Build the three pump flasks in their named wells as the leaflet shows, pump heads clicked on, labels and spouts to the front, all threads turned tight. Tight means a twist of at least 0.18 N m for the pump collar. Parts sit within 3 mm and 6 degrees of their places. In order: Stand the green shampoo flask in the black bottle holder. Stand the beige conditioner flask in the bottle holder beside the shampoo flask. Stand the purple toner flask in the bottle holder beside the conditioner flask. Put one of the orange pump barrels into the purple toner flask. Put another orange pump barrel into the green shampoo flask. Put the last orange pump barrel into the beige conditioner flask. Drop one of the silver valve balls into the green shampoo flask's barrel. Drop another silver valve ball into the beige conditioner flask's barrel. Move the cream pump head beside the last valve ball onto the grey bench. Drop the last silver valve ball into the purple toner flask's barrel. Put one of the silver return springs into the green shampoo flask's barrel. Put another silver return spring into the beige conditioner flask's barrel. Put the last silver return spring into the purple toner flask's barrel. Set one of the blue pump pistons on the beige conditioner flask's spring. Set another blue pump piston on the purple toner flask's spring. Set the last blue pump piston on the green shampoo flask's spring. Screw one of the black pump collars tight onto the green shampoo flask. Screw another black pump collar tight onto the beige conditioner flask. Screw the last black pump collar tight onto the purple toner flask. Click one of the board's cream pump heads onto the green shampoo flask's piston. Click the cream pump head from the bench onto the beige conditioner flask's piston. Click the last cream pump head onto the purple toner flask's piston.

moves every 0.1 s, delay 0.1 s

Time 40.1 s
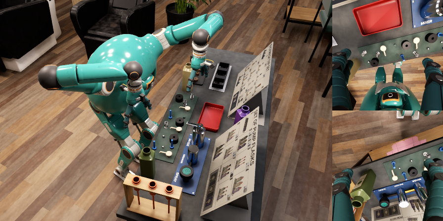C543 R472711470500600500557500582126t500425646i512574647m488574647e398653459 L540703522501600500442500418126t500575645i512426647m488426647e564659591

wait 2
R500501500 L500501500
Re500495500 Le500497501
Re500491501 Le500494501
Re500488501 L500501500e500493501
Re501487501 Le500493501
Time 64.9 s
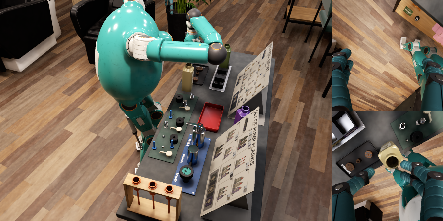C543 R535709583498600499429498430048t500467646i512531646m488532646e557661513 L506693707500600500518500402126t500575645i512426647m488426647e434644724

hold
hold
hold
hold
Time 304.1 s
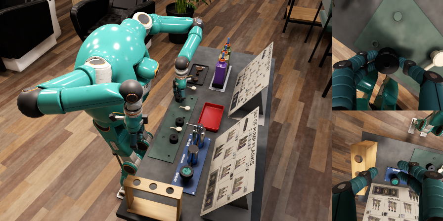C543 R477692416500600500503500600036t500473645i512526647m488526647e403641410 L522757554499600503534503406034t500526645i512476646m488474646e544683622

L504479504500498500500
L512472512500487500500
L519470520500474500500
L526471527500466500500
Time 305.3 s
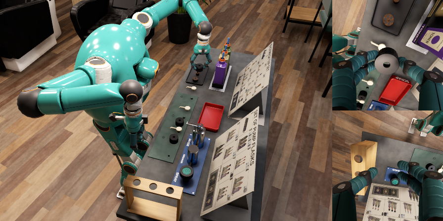C543 R477692416500600500503500600036t500473645i512526647m488526647e403641410 L553722588497600499598503518034t500526645i512476646m488474646e521653654

L531474532501461500500
L531474532500461500500
L531474532500462499500
L531474532501462499500
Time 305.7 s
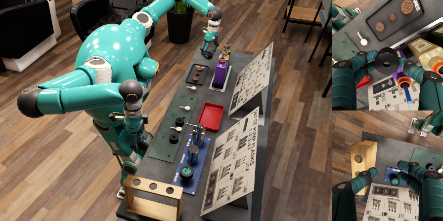C543 R477692416500600500503500600036t500473645i512526647m488526647e403641410 L567710602498600497571503571034t500526645i512476646m488474646e516649657

L531474532501461500500
L531474532501461500500
L531474532501461500500
L530474532501461500500e507495493
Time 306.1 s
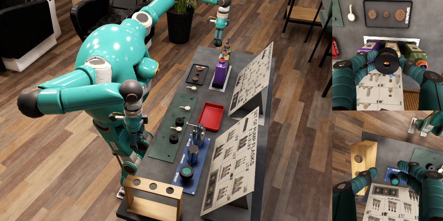C543 R477692416500600500503500600036t500473645i512526647m488526647e403641410 L581698617499600497518503598034t500526645i512476646m488474646e517648656

L530474532501461499500
L530475531501462499500
L528477529500465500500
L523486524500471500500
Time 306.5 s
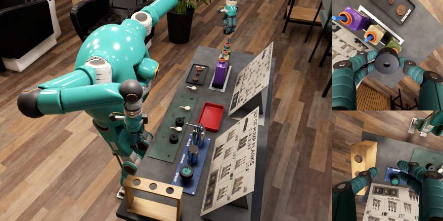C543 R477692416500600500503500600036t500473645i512526647m488526647e403641410 L592688629501600497467503594034t500526645i512476646m488474646e521647653

L519497519501478499500
L513511514501483499500
L508522509501486499500
L504524504501492500500
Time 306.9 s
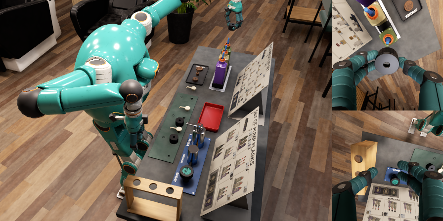C543 R477692416500600500503500600036t500473645i512526647m488526647e403641410 L600691637502600497436503577034t500526645i512476646m488474646e526648649

L501520501
L500512500
hold
hold
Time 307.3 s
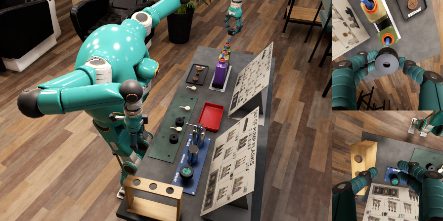C543 R477692416500600500503500600036t500473645i512526647m488526647e403641410 L600696637502600498435503576034t500526645i512476646m488474646e526650649

L494503495
L489508490499500500500
L490513490
L493517493499500500500
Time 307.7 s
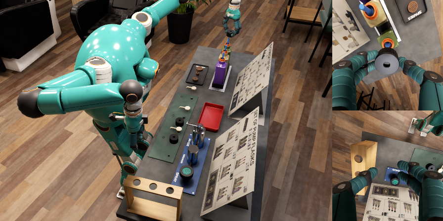C543 R477692416500600500503500600036t500473645i512526647m488526647e403641410 L597699634502600497435503576034t500526645i512476646m488474646e523650652

L496519496
L499516499
L500509500
hold
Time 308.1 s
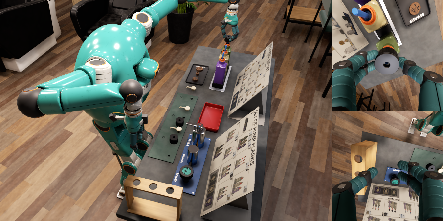C543 R477692416500600500503500600036t500473645i512526647m488526647e403641410 L596706633502600497435504576034t500526645i512476646m488474646e522652653

hold
hold
L500502500
L500503500
L500504500
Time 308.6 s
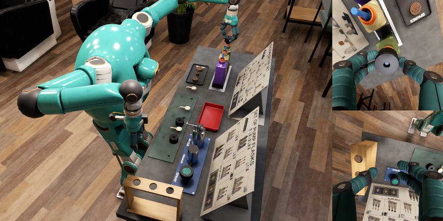C543 R477692416500600500503500600036t500473645i512526647m488526647e403641410 L596707633502600497435504576034t500526645i512476646m488474646e522652653

L500504500
L500504500
L500504500
L500505500
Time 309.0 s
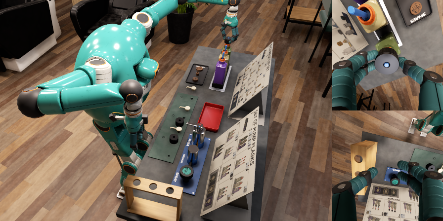C543 R477692416500600500503500600036t500473645i512526647m488526647e403641410 L596709633502600497435504576034t500526645i512476646m488474646e522653653

L500505500
L500504500
L499504500
L499505500
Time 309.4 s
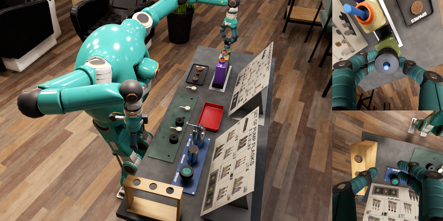C543 R477692416500600500503500600036t500473645i512526647m488526647e403641410 L596711633502600497435504576034t500526645i512476646m488474646e522653654

L500505501
L501505501
L500506500
L500506500
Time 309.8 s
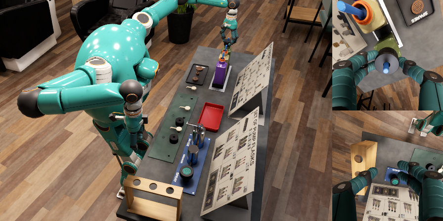C543 R477692416500600500503500600036t500473645i512526647m488526647e403641410 L596713633502600497435504576034t500526645i512476646m488474646e522654654

L500505500
L500505500
L500505500
L500504500
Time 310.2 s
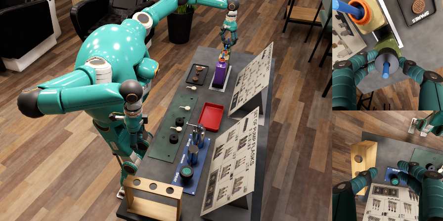C543 R477692416500600500503500600036t500473645i512526647m488526647e403641410 L596715633502600497435504576034t500526645i512476646m488475646e522654654

L500500500
hold
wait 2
Li500515496
hold
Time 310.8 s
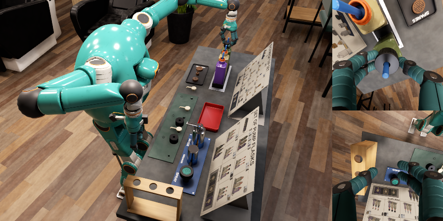C543 R477692416500600500503500600036t500473645i512526647m488526647e403641410 L596715633502600497435504576034t500526645i512476646m488475646e522655654

L500500500500503500500
L500501500500514500500
L500501501500526500500
L500501501500535500500
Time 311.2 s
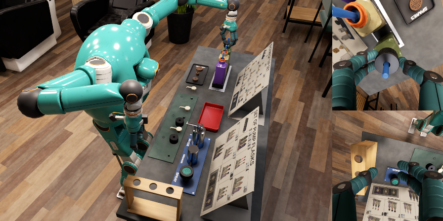C543 R477692416500600500503500600036t500473645i512526647m488526647e403641410 L596715633502600496452504588034t500526645i512476646m488475646e522655654

L500502500500541501500
L501502500500543501500
L501501501500544500500
L501501501500545500500
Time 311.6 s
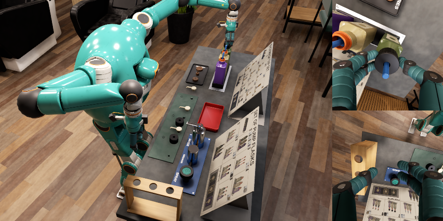C543 R477692416500600500503500600036t500473645i512526647m488526647e403641410 L596715633499600496514504599034t500526645i512476646m488475646e524656653

L501502500501545500500
L501501500501544500500
L501501500500544500500
L501501500500545500500
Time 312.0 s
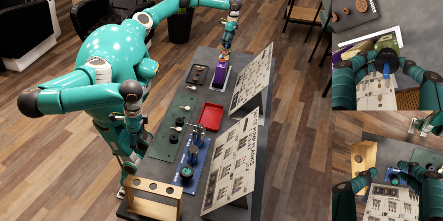C543 R477692416500600500503500600036t500473645i512526647m488526647e403641410 L596715633497600498573503568034t500526645i512476646m488475646e525657652

L501502500500545500500
L501502499500545500500
L501501499500544500500
L500501499501544500500
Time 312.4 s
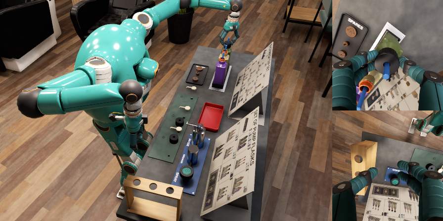C543 R477692416500600500503500600036t500473645i512526647m488526647e403641410 L596715633497600500600503507034t500526645i512476646m488475646e526658651

L500501499501545500500
L500501499500545500500
L500501499500545500500
L500501499500544500500
